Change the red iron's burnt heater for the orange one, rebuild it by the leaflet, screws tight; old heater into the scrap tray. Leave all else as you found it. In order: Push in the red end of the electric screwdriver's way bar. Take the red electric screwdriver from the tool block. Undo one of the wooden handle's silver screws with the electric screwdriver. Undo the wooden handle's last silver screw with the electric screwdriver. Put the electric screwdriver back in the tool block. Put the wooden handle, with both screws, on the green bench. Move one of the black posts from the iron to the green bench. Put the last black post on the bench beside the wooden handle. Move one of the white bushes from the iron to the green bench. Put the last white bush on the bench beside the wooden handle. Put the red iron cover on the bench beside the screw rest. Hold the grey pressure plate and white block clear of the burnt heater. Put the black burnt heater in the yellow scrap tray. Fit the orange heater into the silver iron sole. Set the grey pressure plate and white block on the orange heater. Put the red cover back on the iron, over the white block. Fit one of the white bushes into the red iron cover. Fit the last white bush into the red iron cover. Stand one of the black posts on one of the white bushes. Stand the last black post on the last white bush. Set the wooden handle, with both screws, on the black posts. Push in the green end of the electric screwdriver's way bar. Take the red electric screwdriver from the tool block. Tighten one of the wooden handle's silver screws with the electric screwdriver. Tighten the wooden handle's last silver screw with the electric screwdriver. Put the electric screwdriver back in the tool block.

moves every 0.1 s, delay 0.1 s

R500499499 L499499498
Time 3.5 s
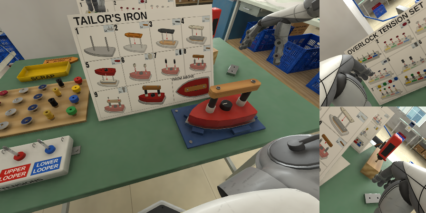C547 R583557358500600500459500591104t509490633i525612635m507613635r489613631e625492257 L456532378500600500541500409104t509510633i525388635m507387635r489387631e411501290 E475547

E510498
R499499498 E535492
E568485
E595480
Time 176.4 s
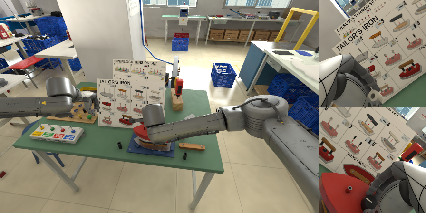C540 R495644368500600502512498599024t515530634i526570635m506570635r489546560e577576318 L417625383500600500485500401015t516467634i525436635m507435635r489453560e361547291 E508540

R500524499t501527491e495513497 Lt497479493
R501522498t501527491e495513497 Lt497479493
R501517498t501527491e496512497 Lt497479493
R501512499t500520494i498490497m500491496e496508498 Lt497479493
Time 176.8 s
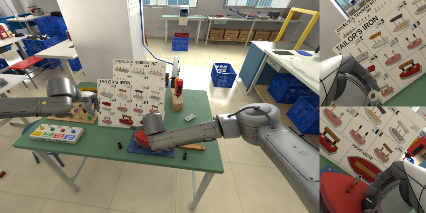C540 R495654368501600502512498599024t515530634i526570635m506570635r489546560e575580317 L417625383500600500485500401015t516467634i525436635m507435635r489453560e361548290 E508540

Rt500506499i500497499m500497499 Lt497479493
Rt500499500i500501500m500501500 Lt497479493
Lt497479493i499508497
Ri500501500m500501500 Lt496479493
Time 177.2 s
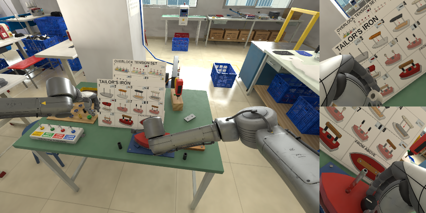C540 R495657368500600502512498599027t515528634i526571636m506572635r489546560e575582317 L417625383500600500485500401015t516467634i525436635m507435635r489453560e361548291 E508540

Rt500500499 Lt496479493
Rt500497500i500503500m500503500 Lt496479493
Rt499494500i500507500m500507500r500499504 Lt496479493
Rt499491500i500509500m500509500r500499506 Lt496479493
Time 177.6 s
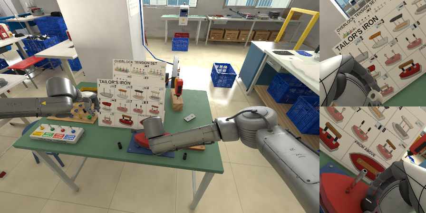C540 R495657368500600502512498599035t514525634i526575636m506575635r489546561e575582317 L417625383500600500485500401015t516467634i525436635m507435635r489453560e361548291 E508540

Rt499494500r500499506 Lt496479493
Rr500499506 Lt496479493
Rr500499505 Lt496479493
Rr500499503 Lt496479493
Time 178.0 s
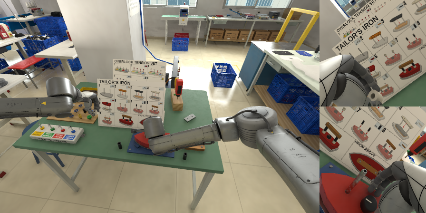C540 R495657368500600502512498599047t513519634i526582636m507582635r489544570e575582317 L417625383500600500485500401015t516467634i525436635m507435635r489453560e361548291 E508540

Rt500501500r500499502 Lt496479493
Lt496479493
Lt496479493
R501497498 Lt496479493
R501491498 Lt496479493
R501483499 Lt496479493
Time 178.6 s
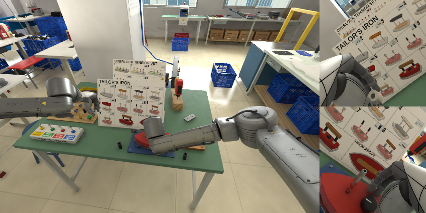C540 R495657368500600502512498599046t513520634i526582636m507582635r489543571e575582317 L417625383500600500485500401015t516467634i525436635m507435635r489453560e361548291 E508540

R500474499 Lt496479493
R501468499 Lt496479492
R501462499e502475506 Lt496479492
R503462499500499500500t500502500i500497500m500498500 Lt496479493
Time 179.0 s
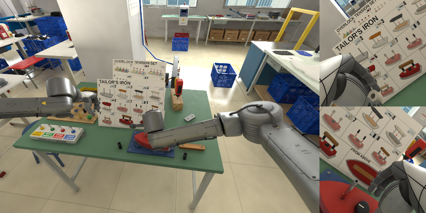C540 R495645368500600502512498599046t513520634i526582636m507582635r489543571e577574319 L417625383500600500485500401015t516467634i525436635m507435635r489453560e361548291 E508540

R507469500500497500500t500501500i500499500m500499500 Lt496479493
R514480502500494499500t501508499i499496499m500496499r500500499 Lt496479493
R523490504499489500500t500501500i500498500m500498500r500501500 Lt496479493
R531496506499486500500t500502500m500499500 Lt496479493
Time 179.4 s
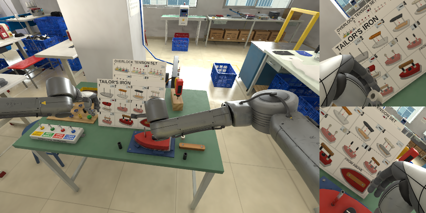C540 R499634369501600502505498600038t514524634i525578635m506579635r489543571e586567318 L418625383500600500485500401015t516467634i525436635m507435635r489453560e361548291 E508540

R537499507500484500500t500511498i500494499m500494498r500500498e539489489 Lt496479493i499507498
R539500508500482500500t500500501i500499500m500499500r500499500 Lt496479493
R538500508499482501500 Lt496479493
R537503507499482501500t499494501i500503501r500500501 Lt496479493
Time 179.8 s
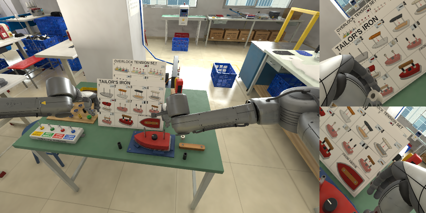C540 R514633372501600502480498598032t515527634i526575635m506576635r489543571e602562312 L417625383500600500485500401015t516467634i525436635m507435635r489453560e361547290 E508540

R533509506499482500500t500498500 Lt496479493
R530515506500483500500 Lt496479493
R526522506500483501500 Lt496479493
R523527504500483501500e508501495 Lt496479493
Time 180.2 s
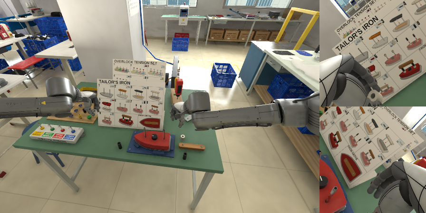C540 R526637375501600501458499591038t514524634i526578636m506577635r489543571e611561308 L417625383500600500485500401015t516467634i525436635m507435635r489453560e360547291 E508540

R519528503499484500500e500499500 Lt496479493
R516525503500486500500e497500502 Lt496479493
R512519501500490501500e496500503 Lt496479493
R508512500500494500500e496500503 Lt496479493
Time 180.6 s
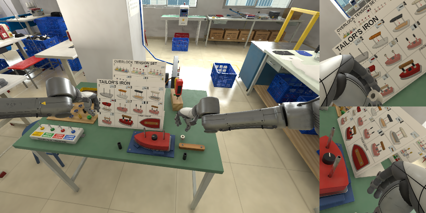C540 R535650377500600500436500577038t514524634i526578636m506577635r489543571e613561306 L417625383500600500485500401015t516467634i525436635m507435635r489453560e360548290 E508540

R505505500500497500500 Lt496479493
Lt496479493
Lt496479493
R500499498 Lt496479493
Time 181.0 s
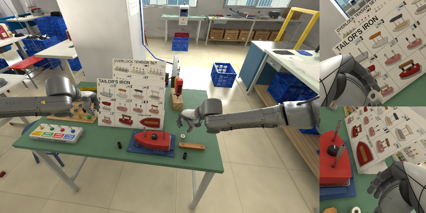C540 R536652378500600500433500574038t514524634i526578636m506577635r489543571e612560307 L417624383500600500485500401015t516467634i525436635m507435635r489453560e360547290 E508540

Lt496479493
Lt496479493
R501500498 Lt496479493
Lt496479493
Lt496479493
Lt496479493
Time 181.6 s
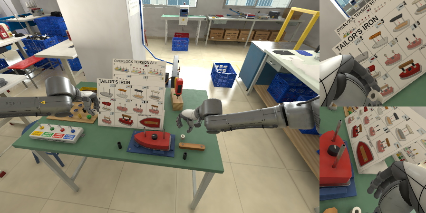C540 R536652377500600500433500574038t514524634i526578636m506577635r489543571e612561307 L417624383500600500485500401015t516467634i525436635m507435635r489453560e360547290 E508540

Lt496479493
Lt496479493
R500504498 Lt496479493
R500512498 Lt495479493
R500522499 Lt495479493
R500529499 Lt495479493
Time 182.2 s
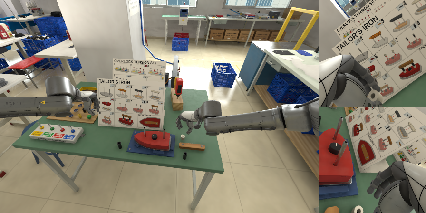C540 R536656377500600500433500574038t514524634i526578636m506577635r489543571e612563307 L417624383500600500485500401015t516467634i525436635m507435635r489453560e361547290 E508540

R500528499 Lt495479493
R501524498t500501500i500498500 Lt495479493
R501519498t501505500i500495500m500496500 Lt495479493
R501514498t501506500i500494500m500495500 Lt495479493
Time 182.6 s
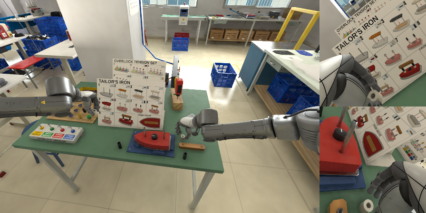C540 R536668377500600500433500574035t514525634i526575636m506577635r489543571e609574306 L417624383500600500485500401015t516467634i525436635m507435635r489453560e360547290 E508540

R500508498t501505500i500494500m500495500 Lt495479493
Rt501504500i500494500m500495500 Lt495479493
R501500499t501504500i500494500m500495500 Lt495479493m499513494
Rt501504500i500493500m500495500 Lt495479493
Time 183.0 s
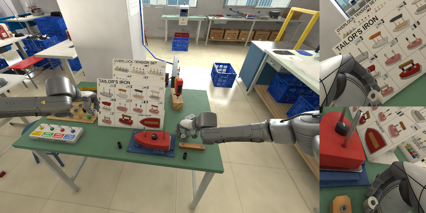C540 R536671377500600500433500574022t515531634i526568636m506570635r489543571e609576306 L417624383500600500485500401015t516467634i525436635m507435635r489453560e360547290 E508540

Rt501504500i500493499m500495500 Lt495479493
Rt500499500i500499499m500495500 Lt495479493
Rt500503499i499497499m500499499 Lt495479493
Rt501513496i499493498m500497498r500500499 Lt495479493
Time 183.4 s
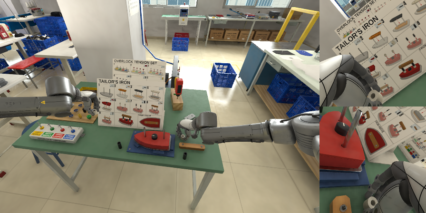C540 R536671377500600500433500574018t515531635i526565636m506566636r489543571e609576306 L417624383500600500485500401015t516467634i525436635m507435635r489453560e361547290 E508540

R501493498t502521494i498490497m500494497r500500497 Lt495479493
R501483498t502519494i498490497m500493497r500500497 Lt495479493
R498476498500502500500t502518495m500492497r500500497 Lt495479493
R494472497500506500500t502518494i498489496r500500497e501487502 Lt495479493
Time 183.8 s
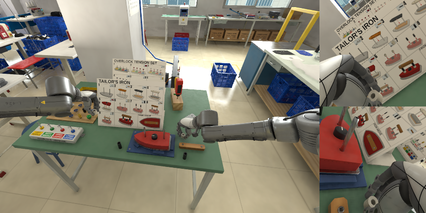C540 R535665377500600500433500575015t516534634i526564636m507566635r489543568e611573306 L417624383500600500485500401015t516467634i525436635m507435635r489453560e360547290 E508540

R490470495500510500500t502519494m499491496r500500497 Lt495479493
R486471492500514500500t502522493i497488496m499490496r500501497 Lt495479494
R484471491500517500500t502524491i497487495m499489495r500501497 Lt495479494
R483469492500518500500t502524491r500501497 Lt495479493
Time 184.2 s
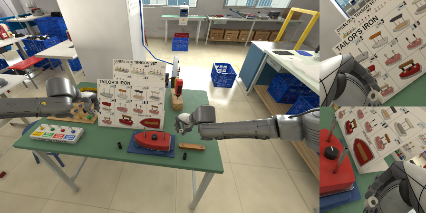C540 R530653375500600500450500587014t516534634i526563636m506566635r489544564e612573305 L417625383500600500485500401015t516467634i525437635m507436635r489453560e360548291 E508540

R482470492500517500500t502524492m500489495r500501497e490493508 Lt495479493
R482470492500517500500t502523492e487491510 Lt495479493
R482470492500517499500t502523492r500501499 Lt495479493
R483470491500517499500t502523492i497489496r500501499 Lt495479493
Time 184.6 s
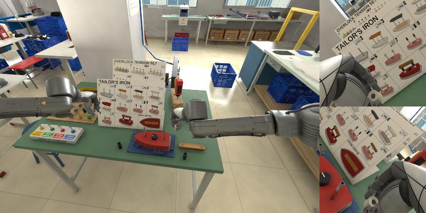C540 R523642372499600500471499596013t516535634i526562635m506566635r489545561e609570307 L417625383500600500485500401015t516467634i525436635m507436635r489453560e361548291 E508540

R482472491500517500500t502523492 Lt495479493
R481477491499518500500t501523492 Lt495479493
R479485491499516499500t501522492 Lt495479493
R479492491500514499500t501522492e470499513 Lt495479493
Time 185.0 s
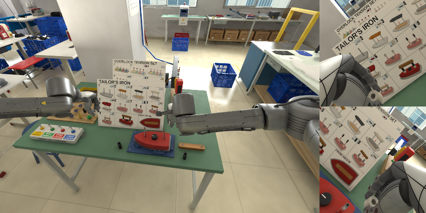C540 R514631369499600500500500600013t516535634i526562635m506566635r489546560e598568313 L417625383500600500485500401015t516467634i525436635m507436635r489453560e361548291 E508540

R483499492500512499500t501522492 Lt495479493
R488501493500508500500t501522492 Lt495479493
R493501495500505500500t501522492 Lt495479493
R498501497t501522492 Lt495479493
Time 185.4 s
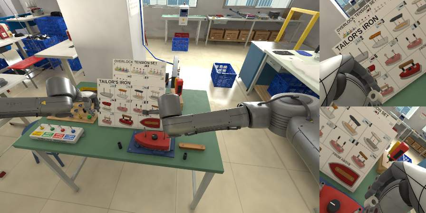C540 R508631366500600500513500599013t516535634i526562635m506566635r489546560e591569316 L417625383500600500485500401015t516467634i525436635m507436635r489453560e361547291 E508540

Rt501522492 Lt495479493
Rt501522492 Lt495479493
Rt501522492 Lt495479493
R500504499t501522492 Lt495479493
R499512499t501522492m500488494 Lt495479493
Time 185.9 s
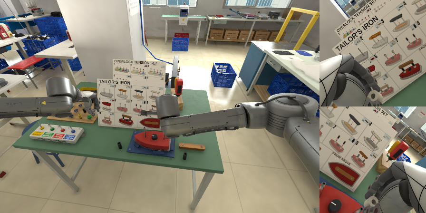C540 R508631366500600500514500599013t516535634i526562635m506566635r489546560e590569316 L417625383500600500485500401015t516467634i525436635m507436635r489453560e361547291 E508540

R499516498t500522492 Lt495479493
R500515499t500522492 Lt495479493
R501512499t500522492m500488495 Lt495479493
R501509498t500522492 Lt495479493
